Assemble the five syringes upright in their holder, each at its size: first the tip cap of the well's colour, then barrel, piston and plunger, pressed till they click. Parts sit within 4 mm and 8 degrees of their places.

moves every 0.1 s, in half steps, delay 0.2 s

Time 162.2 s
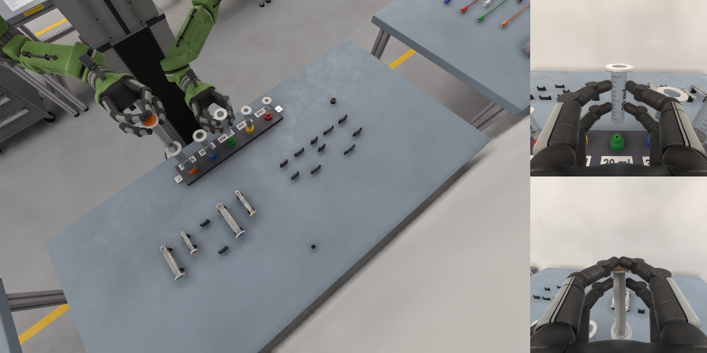C568 R431600323574499433433500426000t518494646i518507646m482516647r482486647e313604394 L459641347561504421421501439016t518516645i518484645m482484645r482516645e448615465

L495518508
L498508504
hold
hold
L500500500
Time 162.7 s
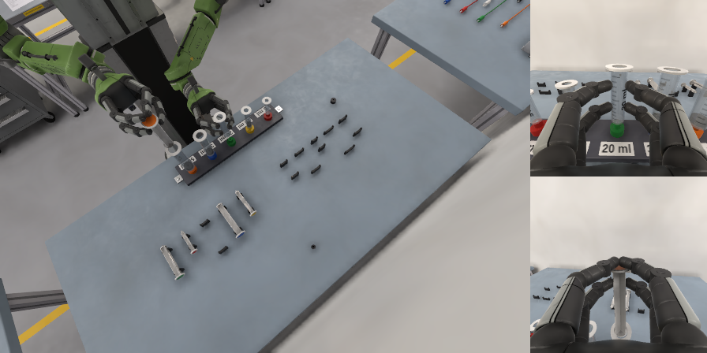C568 R431600323574499433433500426000t518494646i518507646m482516647r482486647e313604394 L457646349562500421421501438016t518516645i518484645m482484645r482516645e449616462

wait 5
Ri500496499
hold
hold
hold
hold
L502500499
R501500502 L503502498
hold
hold
R502500499
R506508491505500504500 L503502498498500501500
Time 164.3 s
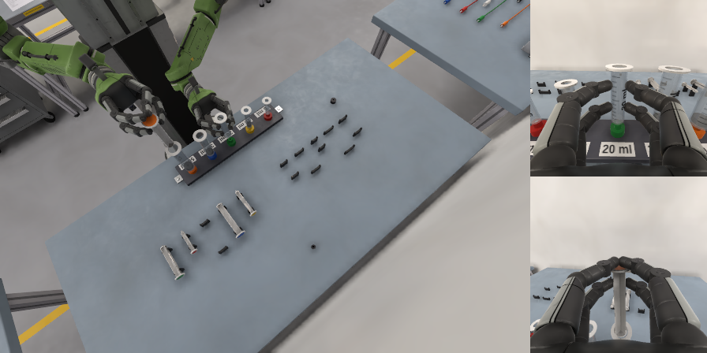C568 R431600323574499433433500426000t518494646i518507646m482516647r482486647e313604393 L458647349562500421421501438016t518516645i518484645m482484645r482516645e449617462

R511514487508500509500 L506506494
R506512491507500507500 L507508493
R502510499 L506506494
R498508501 L502506496
R500506500499500498500 L502506496
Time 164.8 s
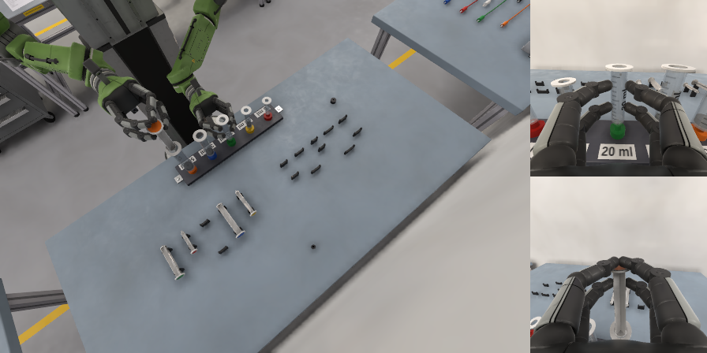C568 R432603321574505433433501426000t518494646i518507646m482516647r482486647e316604394 L459648348562500421421500438016t518516645i518484645m482484645r482516645e447617462

R498506501495502496500 L503504498
R495508503492502491500 L503504498
R489514509490500487500 L502508499
R485520514486500485500 L501512502
R485528514486500485500 L501518502
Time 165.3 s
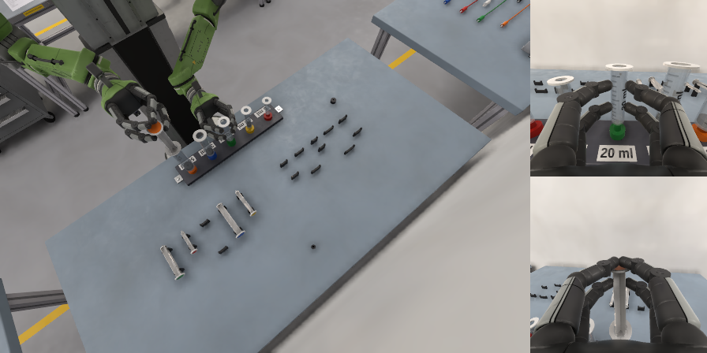C568 R431605322574499432432501426000t518494646i518507646m482516647r482486647e315605394 L459649347562500421421500438016t519516645i518484645m482484645r482516645e446617461

R488536512486500485500 L501524502
R495550508492500491500 L501526502
R501558502 L503522501
R503560498 L504520502
R502556496500500500500 L504518502
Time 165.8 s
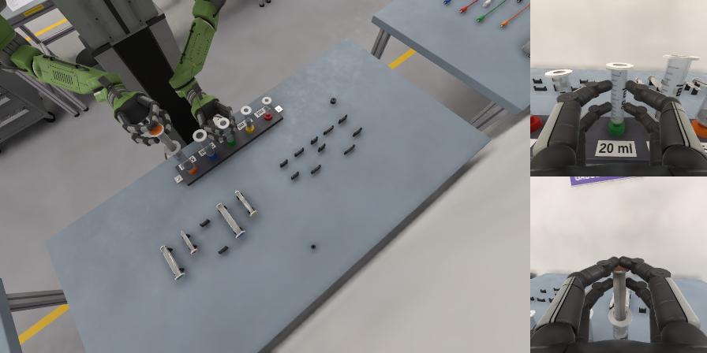C568 R428614326573485433433501426000t518494646i518507646m482516647r482486647e312607392 L459651347562499421421500438016t519516645i518484645m482483645r482515645e446618460

R502538496 L504514502
R501522495 L504510502
R502510496
hold
hold
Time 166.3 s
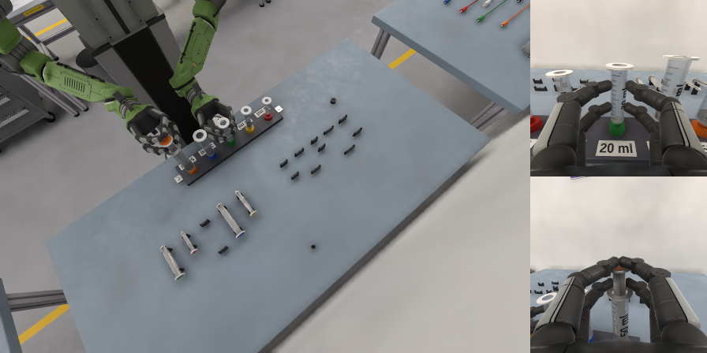C568 R428625325573484433433501426000t518494646i518507646m482516647r482486647e314609391 L459651347562499421421500438016t519516645i518484645m482483645r482515645e446618460

hold
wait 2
R502502496
hold
R502500496
hold
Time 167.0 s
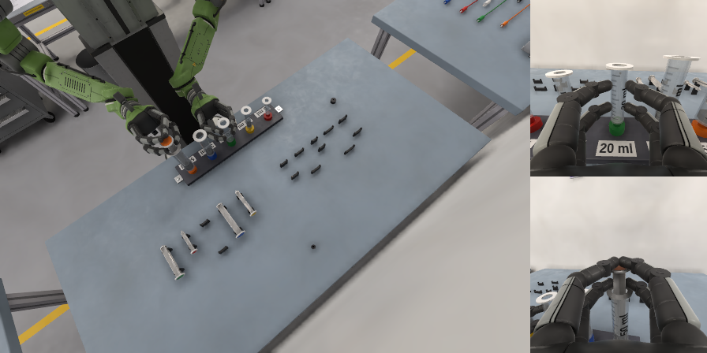C568 R428625325573484433433501426000t518494646i518507646m482516647r482486647e315609391 L459651347562499421421500438016t519516645i518484645m482483645r482515645e446618460

hold
Rt500503499m500509500r500492500
Rm500508499r500493499
Ri500495498
Rt500504499m500509500r500492500
Rm500511501r500490501
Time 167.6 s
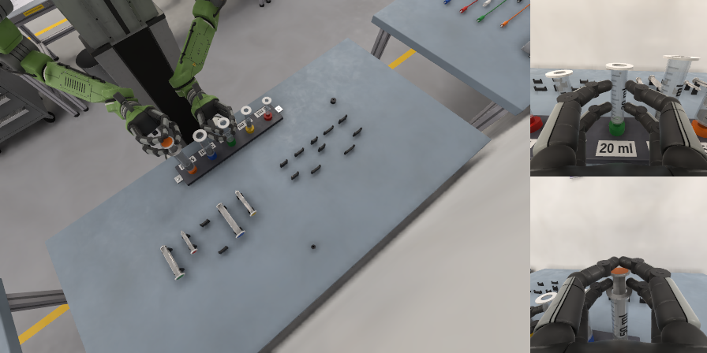C568 R428625325573484433433501426000t518494646i518507646m482521647r482482647e315609392 L459651347562499421421500438016t519516645i518484645m482483645r482515645e446618460

Rm500510501r500489501
Rr500491500
Rt500504498i500494498r500494500
hold
hold
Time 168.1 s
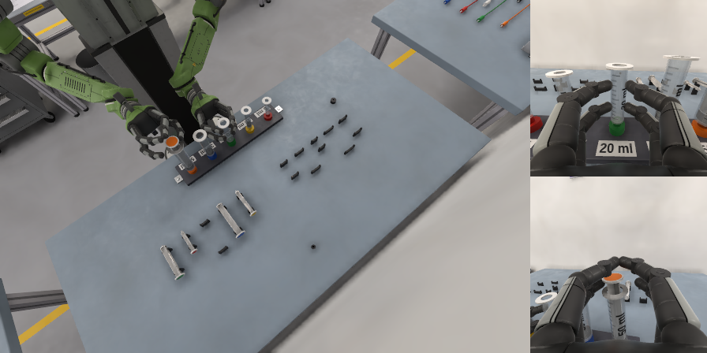C568 R428625325573484433433501426000t518495647i518507646m482533647r482470647e315609392 L459651347562499421421500438016t519516645i518484645m482483645r482515645e446618460

hold
R505514497
R507524496
R507524496
R503520498
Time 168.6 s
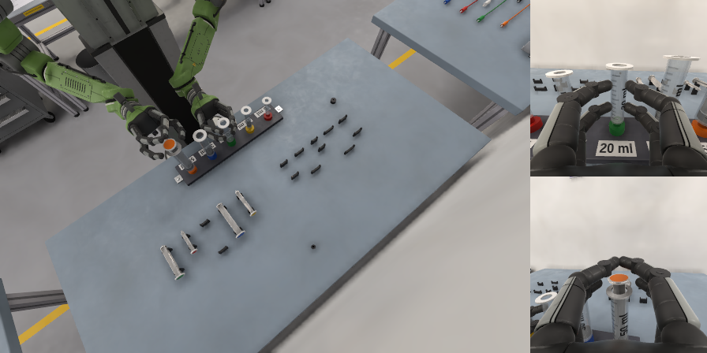C568 R428626325573484433433501426000t518495646i518507647m482534647r482466647e315609392 L459651347562499421421500438016t519516645i518484645m482483645r482515645e446618460

R502520499
R502520499
R501524497
R501528497
hold
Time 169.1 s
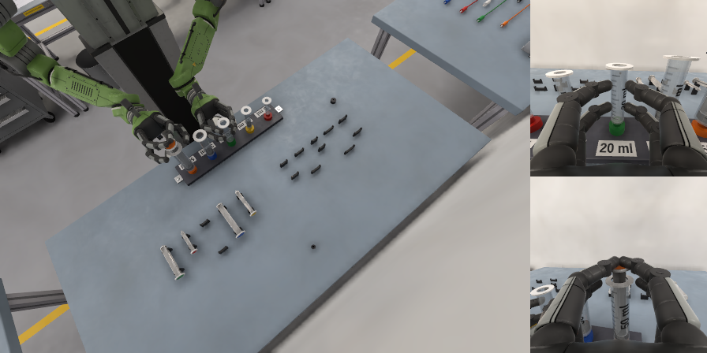C568 R429630325573483433433501426000t519495646i518508647m482534647r482466647e317611391 L459651347562499421421500438016t519516645i518484645m482483645r482515645e446618460

R499522498
R499510498
R499492498
R501470497
R501452497
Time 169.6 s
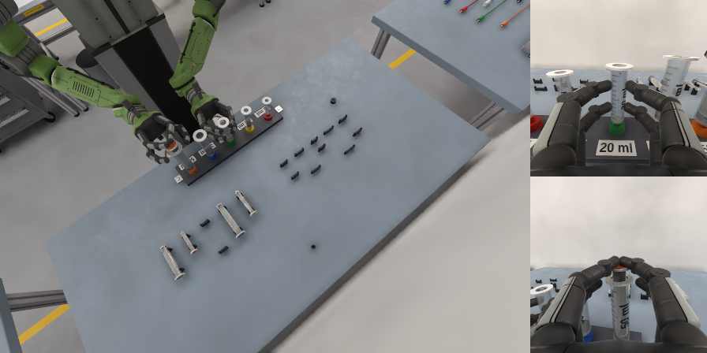C568 R429631325573483433433501426000t519495646i518508647m482534647r482466647e318611391 L458651348562499421421500438016t519516645i518484645m482483645r482515645e446618460

R502448499
R502458499
R502476499
hold
hold
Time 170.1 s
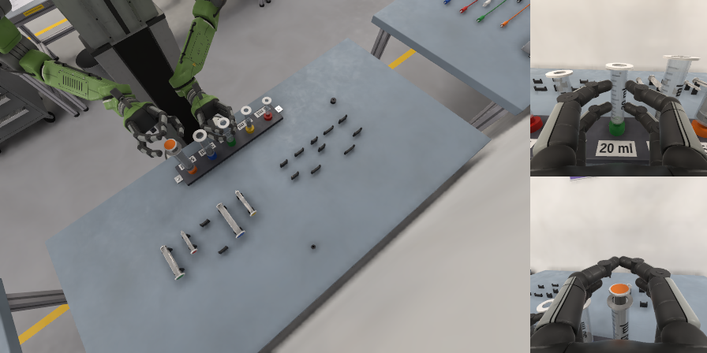C568 R429621325573484433433501426000t518495646i518507647m482534647r482466647e314609392 L459651347562499421421500438016t519516645i518484645m482483645r482515645e446618460

hold
R509500488506502506500t500484501i500513500m500487500r500513500 L501506502500500500500t500491497i500514495m500514495r500487495
R517498478512502512500t500481501i500518500m500492500r500508500 L499500503t500499500i500501500m500501500r500499500
R520500476515502512500t500482500 L498500501t500501500i500499500m500499500r500501500
R518500480515500512500 Lt500501500i500499500m500499500r500501500
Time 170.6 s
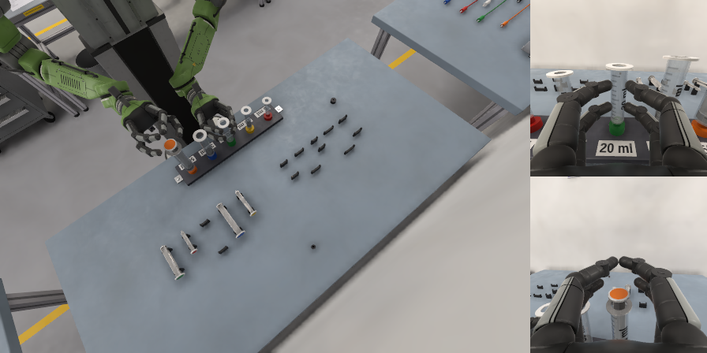C568 R429619324573487433432501427000t518492646i518508646m482532647r482468647e315609392 L459651347562499421421500438016t519516645i518484645m482483645r482515645e446618460

R516500481513500513500 L498500501t500502499i500499499m500499499r500501499
R516500481513502513500 L496500505t500502500i500498500m500498500r500502500
R516502481515502512500 L485500518t500506500i500494500m500493500r500507500
R517502482515502512500e527508498 L473494533t500506501i500494501m500494501r500507501
R518500480513502513500e529512494 L470464539505500504500t500505501
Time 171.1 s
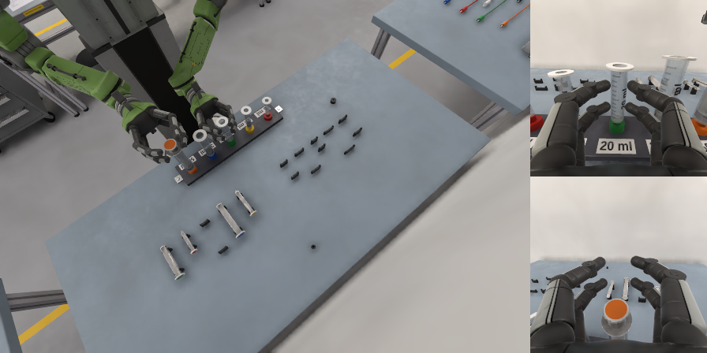C568 R435619317572505431431502428035t518474646i518525647m482526647r482474647e320610394 L458651348562499421421500438023t519519646i518480646m482480645r482519645e447618461

R520502479514500515500 L475430536510500508500r500503501
R525504473519502519500 L490406518515500512500
R529508466525502522500 L507402496518500515500i500499500
R527508464527502525500 L531420470521498515500
R523510465527502525500 L550448448521500515500
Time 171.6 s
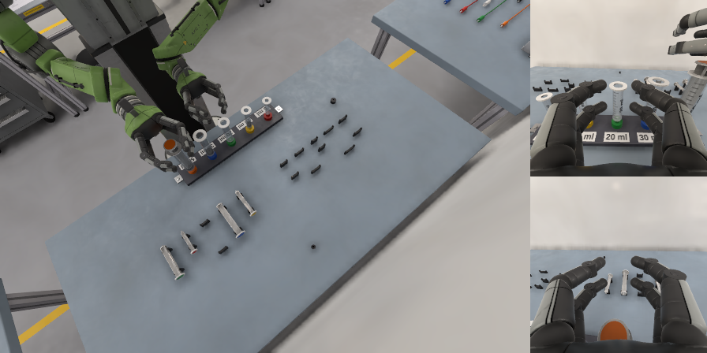C568 R441621310569525432429503430035t518474646i518525647m482526647r482474647e330613392 L452636356561510421421499439034t519525647i518475646m482475646r482525646e458613465

R516512465527502525500 L563474434519500516500
R509516464527502525500 L567494426519500516500
R502520468527504525500 L571508421519502516500
R496524470527504525500 L574516422518502515500
R488526472527504525500 L575520424518500515500
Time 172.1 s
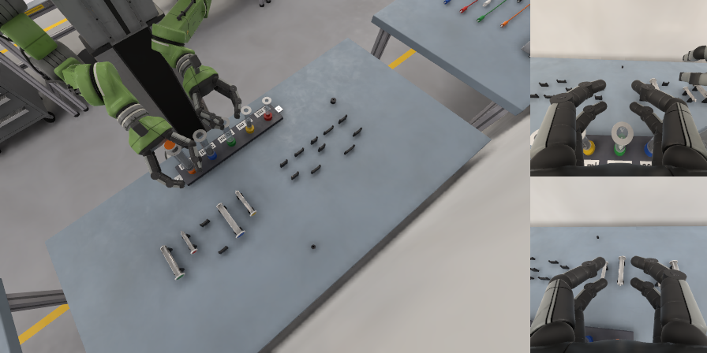C568 R445624302560552440427504431035t518474646i518525647m482526647r482474647e349616383 L465627342559532426422500438035t519525647i518474646m482475646r482525647e441613464

R480530475527504525500 L574526422518500515500
R475534478526504527500 L572530423517500513500e511510388
R475536478526502527500 L572532426517500513500e525504388
R478536479527502525500 L572532426518500515500e534494390
R480538479527504525500 L572532426518500515500
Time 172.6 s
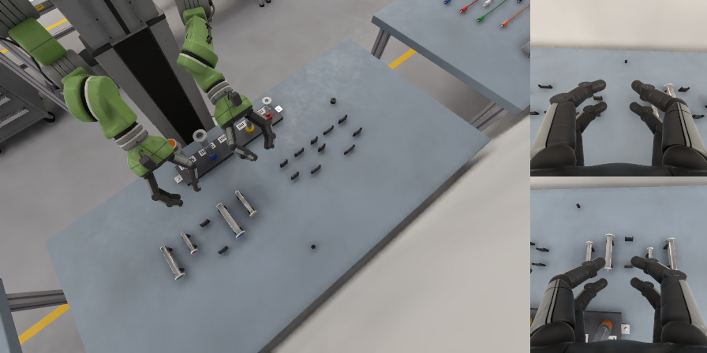C568 R440634294541580456424503435035t518474646i518525647m482526647r482474647e362614372 L487635319552552433421500438035t519525647i518474646m482475646r482525647e436617437

R486546481527504525500 L571534424518500515500
R493552481526504524500 L570536427518500515500
R503548486521504520500 L570536427517500513500
R509540492515502517500 L568540430517500513500
R511528498509500511500 L551540450513500511500
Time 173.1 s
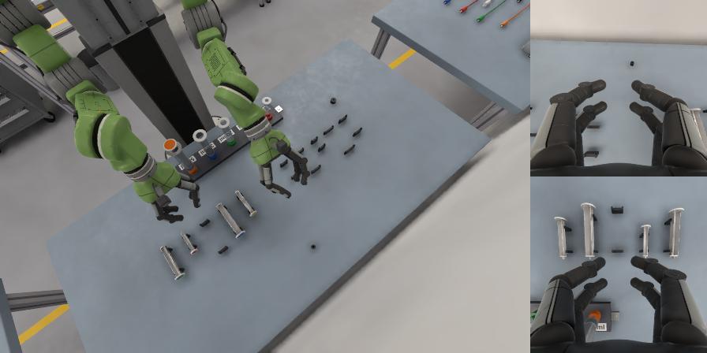C568 R437647289520595477422501438035t518474646i518525647m482526647r482474647e373609360 L507644299545569443421500438035t519525647i518474646m482475646r482525647e448612408

R510516501506500506500 L530540472510500508500
R505508504 L513534487
L504522495
R499498503500500500500 L499510498
hold
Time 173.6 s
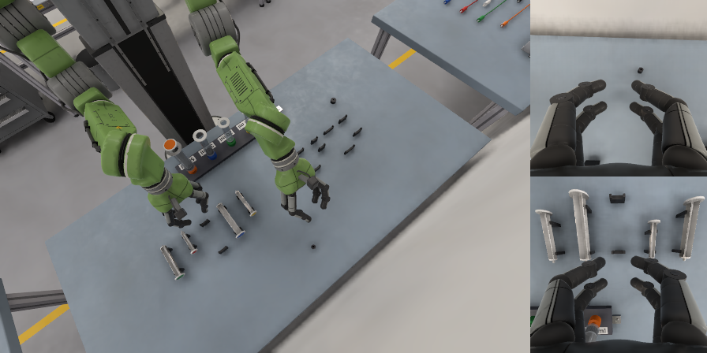C568 R439653288513598484421500438035t518474646i518525647m482526647r482474647e379607354 L517654288540576449421500438035t519525647i518474646m482475646r482525647e458602390

L498500501
hold
hold
hold
R498496504
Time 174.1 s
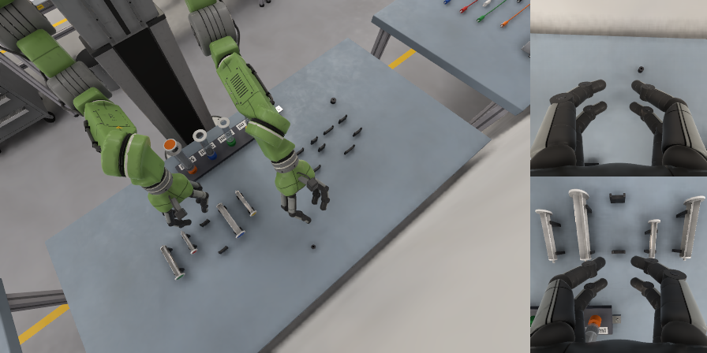C568 R439653288513598484421500438035t518474646i518525647m482526647r482474647e379607354 L517655288540576449421500438035t519525647i518474646m482475646r482525647e459602390

R496496505 L498496504
R496498505
hold
hold
hold
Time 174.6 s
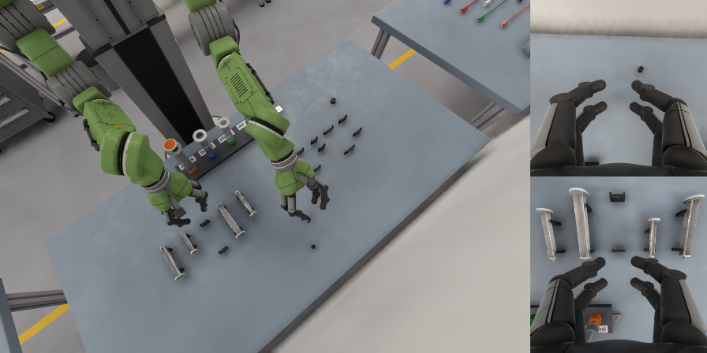C568 R438653288513598484421500438035t518474646i518525647m482526647r482474647e379607354 L517655288540576449421500438035t519525647i518474646m482475646r482525647e459602390

B505496500
B515487500
B527476500
B534470500
B535470500
B528476500
